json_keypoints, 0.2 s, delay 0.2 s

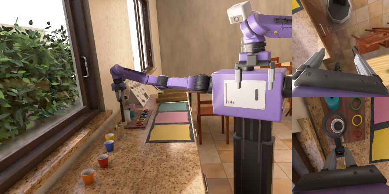R 257 -792 215, -2 -1 -100, -50 87 0, 27. L 411 106 375, 0 0 -100, 0 100 0, 94. Base. Camera 1218 272 543, -74 -63 -23, -63 77 -10
{"right": {"points": [259.7, -790.8, 335.1, 269.2, -812.4, 215.1, 245.7, -771.3, 215.2]}, "left": {"points": [410.5, 106.2, 495.1, 410.4, 163.2, 375.1, 410.6, 49.2, 375.0]}, "base": [0.0, 0.0, 0.000]}

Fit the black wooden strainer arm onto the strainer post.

{"right": {"points": [259.9, -790.0, 328.2, 262.3, -800.3, 208.2, 252.3, -783.0, 208.2]}, "left": {"points": [410.5, 106.6, 495.0, 410.4, 163.6, 375.0, 410.7, 49.6, 375.0]}, "base": [0.1, 0.0, 0.000]}
